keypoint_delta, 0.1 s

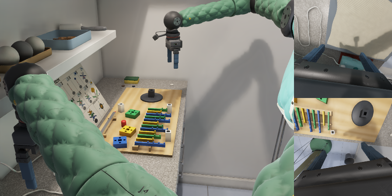R 123 384 1328, 1 100 -1, -18 1 98, 110. L -251 398 523, 0 100 0, -14 0 -99, 110. Base. Camera 642, -1 40 92, 100 2 0

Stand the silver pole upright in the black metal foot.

R494513488476499497523500501 L500500500 B500500500
